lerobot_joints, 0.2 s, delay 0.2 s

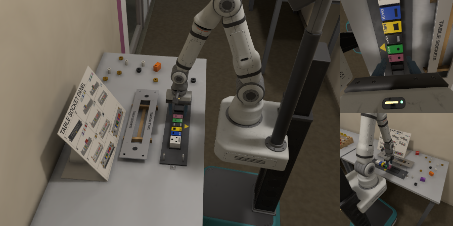R joints -4 16 146 0 18 -91, 359 21 65, 0 0 -100, 100 9 0, 57. Torso joints 480. Base. Camera 179 1176 1145, 14 -72 -68, -98 -20 1
{"j1.pos": -4.1, "j2.pos": 15.6, "j3.pos": 145.7, "j4.pos": -0.3, "j5.pos": 18.4, "j6.pos": -90.7, "grip.pos": 51, "t1.pos": 479.7, "forward.pos": 0.0, "left.pos": 0.0, "turn_left.pos": 0.0}

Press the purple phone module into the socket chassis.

{"j1.pos": 10.0, "j2.pos": 12.2, "j3.pos": 142.2, "j4.pos": -0.1, "j5.pos": 25.2, "j6.pos": -86.5, "grip.pos": 58, "t1.pos": 479.7, "forward.pos": 0.2, "left.pos": 0.0, "turn_left.pos": 0.0}
